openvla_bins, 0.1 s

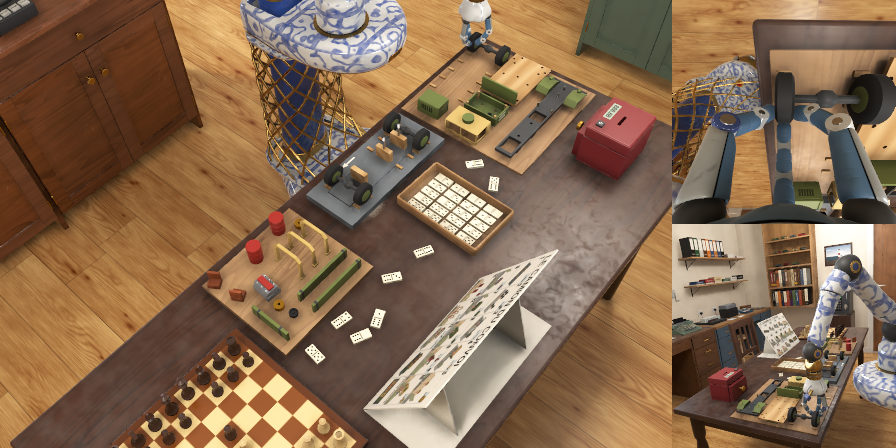R 402 -546 2044, 6 60 80, 31 75 -58, 16, tips 0 -18 147, 14 10 147, -11 6 145. Base. Camera 1398, -6 -59 -80

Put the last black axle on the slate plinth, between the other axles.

128 125 124 128 128 128 1 128 128 128 128 128 128 128 129 128 128 128 128
